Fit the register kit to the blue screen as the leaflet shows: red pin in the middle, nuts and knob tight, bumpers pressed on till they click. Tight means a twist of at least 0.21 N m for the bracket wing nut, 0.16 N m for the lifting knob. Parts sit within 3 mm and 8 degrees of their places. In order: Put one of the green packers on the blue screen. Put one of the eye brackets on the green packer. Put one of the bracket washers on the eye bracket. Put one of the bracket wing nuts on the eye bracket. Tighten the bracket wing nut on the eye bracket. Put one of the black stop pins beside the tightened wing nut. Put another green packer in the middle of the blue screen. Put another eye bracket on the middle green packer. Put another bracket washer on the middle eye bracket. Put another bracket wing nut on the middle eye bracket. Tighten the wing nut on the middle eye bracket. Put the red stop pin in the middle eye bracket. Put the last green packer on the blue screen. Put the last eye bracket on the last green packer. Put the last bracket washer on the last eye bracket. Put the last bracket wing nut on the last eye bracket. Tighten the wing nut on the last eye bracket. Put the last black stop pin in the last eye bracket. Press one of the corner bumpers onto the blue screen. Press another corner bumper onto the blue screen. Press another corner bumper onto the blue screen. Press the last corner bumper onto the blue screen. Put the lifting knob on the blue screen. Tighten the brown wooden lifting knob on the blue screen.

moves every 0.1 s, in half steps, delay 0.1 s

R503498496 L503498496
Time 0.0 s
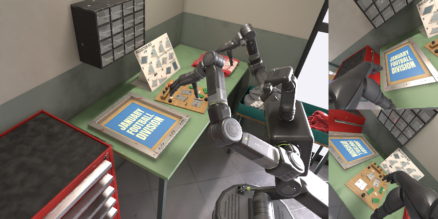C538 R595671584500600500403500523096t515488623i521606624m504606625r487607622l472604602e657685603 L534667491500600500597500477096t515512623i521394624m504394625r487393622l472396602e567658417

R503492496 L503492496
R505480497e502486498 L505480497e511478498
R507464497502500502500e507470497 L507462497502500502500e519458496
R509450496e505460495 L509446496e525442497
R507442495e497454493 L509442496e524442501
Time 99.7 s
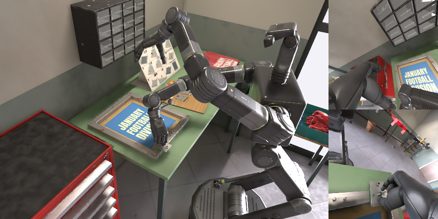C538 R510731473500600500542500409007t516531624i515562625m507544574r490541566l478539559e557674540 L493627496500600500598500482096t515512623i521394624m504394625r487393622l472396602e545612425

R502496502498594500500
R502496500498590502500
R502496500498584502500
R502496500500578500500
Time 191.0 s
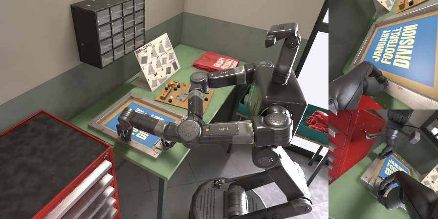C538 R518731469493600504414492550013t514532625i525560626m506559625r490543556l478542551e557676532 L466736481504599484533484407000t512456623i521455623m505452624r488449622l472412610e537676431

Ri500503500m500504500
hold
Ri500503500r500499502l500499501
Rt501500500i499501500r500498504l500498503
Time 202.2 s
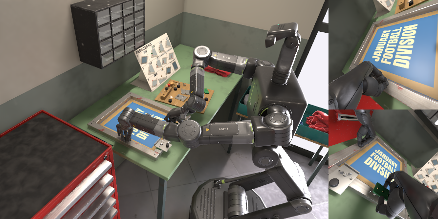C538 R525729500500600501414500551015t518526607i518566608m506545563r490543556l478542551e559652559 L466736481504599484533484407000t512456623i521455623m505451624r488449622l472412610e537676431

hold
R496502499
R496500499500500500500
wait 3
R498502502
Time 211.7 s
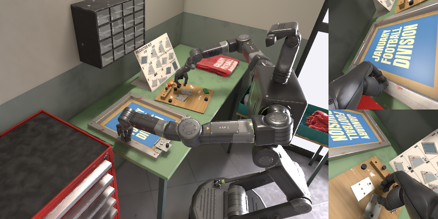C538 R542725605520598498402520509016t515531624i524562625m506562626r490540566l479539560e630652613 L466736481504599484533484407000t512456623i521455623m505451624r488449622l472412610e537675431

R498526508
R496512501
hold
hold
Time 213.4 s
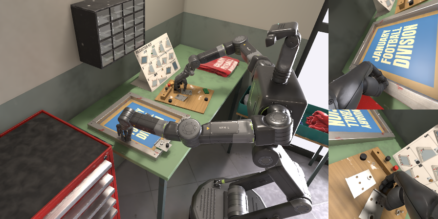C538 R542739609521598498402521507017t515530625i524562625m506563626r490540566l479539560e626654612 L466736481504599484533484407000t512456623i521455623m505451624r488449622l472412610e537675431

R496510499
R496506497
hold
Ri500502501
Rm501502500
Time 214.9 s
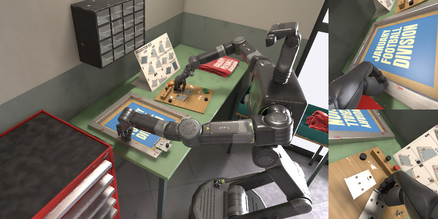C538 R542740609520598498402520507002t515537625i524554626m506554626r490540566l479539560e625654612 L466736481504599484533484407000t512456623i521455623m505451624r488449622l472412610e537675431

Rt502517494i499493498m499496497
Rr500500497
Rt501514495m499495498r500500497l501500497
Rr500500497
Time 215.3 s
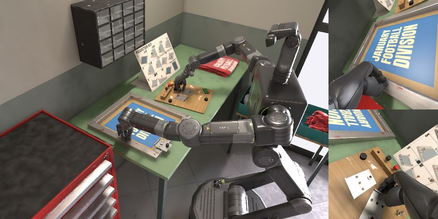C538 R542740609520598498402520507000t515539625i524553625m506554625r490540563l479539557e626654612 L466736481504599484533484407000t512456623i521455623m505451624r488449622l472412610e537675431

Rr500500497
Rr500500497l500500498
R498500498
R497478495
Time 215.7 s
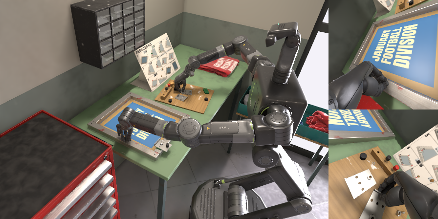C538 R542740609520598498402520507000t515539625i524553625m506554625r490540560l479539554e626654612 L466736481504599484533484407000t512456623i521455623m505451624r488449622l472412610e537675431

R494448489500502498500t502514495r500501498l500501498
R481420460500506500500
R471414427500510500500
R456440390500514500500r499501499l500501499
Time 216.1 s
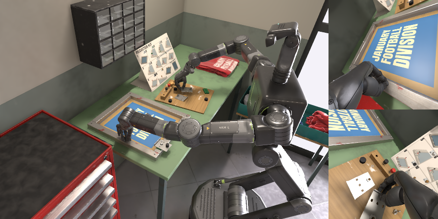C538 R541732606521598498403521508000t515539624i524553626m506554625r491540558l479540552e628653613 L466736481504599484533484407000t512456623i521456623m505451624r488449622l472412610e537675431

R449472366500516498500
R443496352500518498500e400482479
R442500348500518498500i498493497r500502499l500501499e388482468
R444502349500520498500e380484456
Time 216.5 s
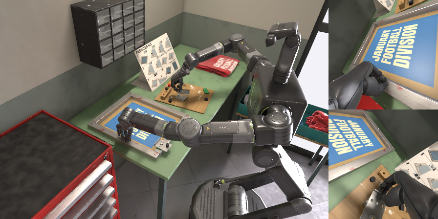C538 R533724583520598496404521518000t515539624i524553626m506554625r490541557l478541551e616650610 L466736481504599484533484407000t512456623i521455623m505451624r488449622l472412610e537675431

R445500351500520500500e377492443
R443500350500520500500e378492434
R443502352498518500500e378496417
R441500350498520500500e380498403
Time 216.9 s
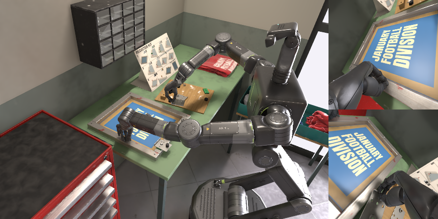C538 R523724555520598494407521530000t515539625i524553625m506554625r490543556l478542550e592648600 L466736481504599484533484407000t512456623i521456623m505451624r488449622l472412610e537676431

R445500351500520500500e390502395
R450502360500518500500e405504392
R453500373500516500500
R459500394500514500500
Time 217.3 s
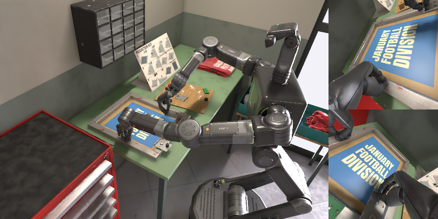C538 R513724527519598491411521542000t515539625i524553625m506554625r490543556l478542550e571648581 L466736481504599484533484407000t512456623i521456623m505451624r488449622l472412610e537675431

R469502419500510500500
R479508449500506500500
R488514469
R492514486500502500500
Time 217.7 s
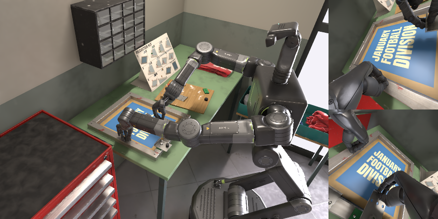C538 R507725510518598490415521548000t515539625i524553625m506554625r490543556l478542550e562650566 L466736481504599484533484407000t512456623i521456623m505451624r488449622l472412610e537675432

hold
hold
hold
hold
hold
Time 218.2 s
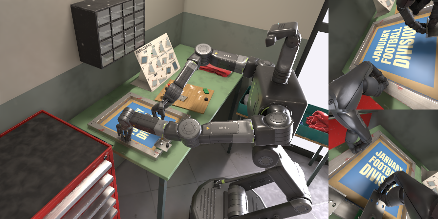C538 R507726508518598490415521549000t515539625i524553625m506554625r490543556l478542550e561651564 L466736481504599484533484407000t512456623i521456623m505451624r488449622l472412610e537675432

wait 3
R509500494500502500500
R521502486
R530502481500504500500
R528502481e496492491
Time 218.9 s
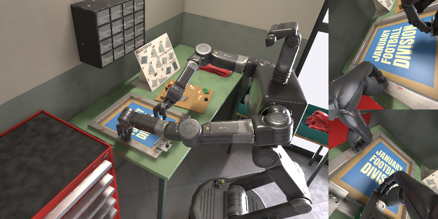C538 R510726507517598490416520550000t515539625i524553625m506554625r490543556l478542550e561651564 L466736481504599484533484407000t512456623i521456623m505451624r488449622l472412610e537675432

R526504481502504500500
R523504484
R519504487500502500500
R514506491
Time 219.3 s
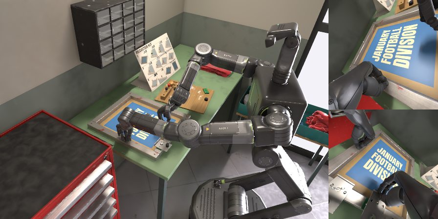C538 R515727503516598490417519552000t515539625i524553625m506554625r490543556l478542550e560650563 L466736481504599484533484407000t512456623i521456623m505451624r488449622l472412610e537675431

R510508492500502498500
R505508493
R501506496
R498504500500500500500
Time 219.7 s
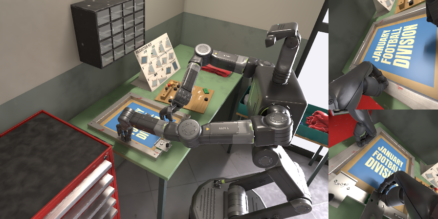C538 R517728502517598490417520553000t515539625i524553625m506554625r490543556l478542550e560650562 L466736481504599484533484407000t512456623i521456623m505451624r488449622l472412610e537675431

hold
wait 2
R496502499
R496506499
R496510499
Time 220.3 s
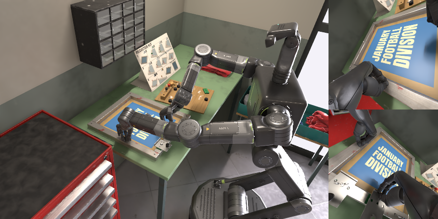C538 R518728502516598490417519552000t515539625i524553625m506554625r490543556l478542550e560651562 L466736481504599484533484407000t512456623i521456623m505451624r488449622l472412610e537675431

R496510499
hold
hold
Ri497492497
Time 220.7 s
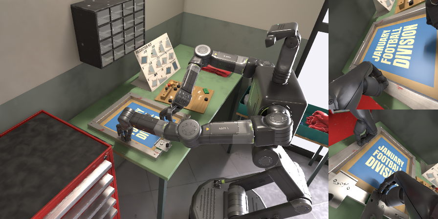C538 R517730502516598490417519552000t515539625i524553625m506554625r490543556l478542550e560652562 L466736481504599484533484407000t512456623i521456623m505451624r488449622l472412610e537675431

hold
hold
hold
hold
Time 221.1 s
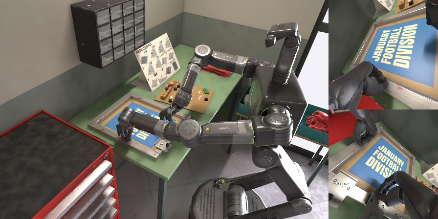C538 R517730502516598490417519552000t515539624i523553625m506554625r490543556l478542550e560652562 L466736481504599484533484407000t512456623i521456623m505451624r488449622l472412610e537675431

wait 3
R498510500
R498518500
R498520500
R496512499
R496506499
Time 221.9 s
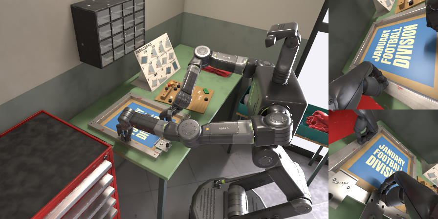C538 R518732502517598490417520553000t515539624i523553625m506554625r490543556l478542550e560653562 L466736481504599484533484407000t512456623i521456623m505451624r488449622l472412610e537675431

hold
hold
hold
hold
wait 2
